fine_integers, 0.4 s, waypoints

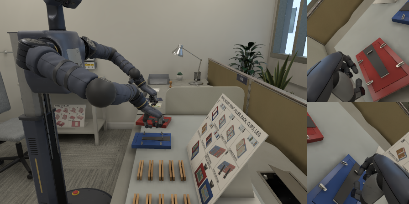R 487 -7 101, -1 -1 -100, 97 24 -1, 6, tips 17 32 106, 18 62 108, 6 43 74, -10 40 66, -21 39 60. L 429 306 118, 0 0 -100, -98 20 0, 6, tips 18 -32 106, 18 -62 108, 6 -44 74, -10 -40 66, -22 -39 60. Base. Camera 600 -990 541, -11 95 -29, 99 11 -1
48704,-652,10076,19296,24752,-256,598,1750,3183,10632,1774,6236,10812,613,4327,7402,-991,4002,6594,-2111,3899,5952,42883,30632,11795,-19852,24302,48,598,1762,-3185,10600,1795,-6174,10765,645,-4392,7433,-983,-4012,6581,-2159,-3906,5958,0,0,0

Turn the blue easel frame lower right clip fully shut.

52546,3998,7355,17696,25897,-170,560,1702,3170,10642,1758,6216,10807,574,4358,7375,-1000,4002,6560,-2078,3896,5945,42865,30591,11795,-19851,24306,45,510,1725,-3193,10610,1814,-6142,10755,641,-4342,7390,-985,-4015,6574,-2100,-3926,5961,-5,0,-3
